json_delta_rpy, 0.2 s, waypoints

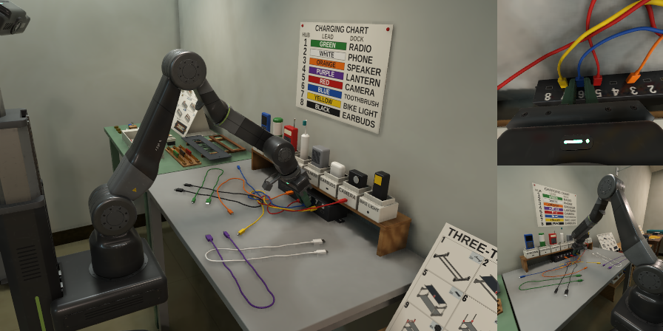R 658 -89 36, 50 0 -87, 0 100 0, 15. Base. Camera -68 -1038 610, 44 82 -36, 88 -47 1

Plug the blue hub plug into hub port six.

{"arm": {"position": {"x": 0.4, "y": 0.2, "z": 0.3}, "rotation": {"roll": 0.0, "pitch": 0.0, "yaw": 0.3}, "grip": 0.00}, "base": {"forward": -0.3, "left": 0.0, "turn_left": 0.0}}
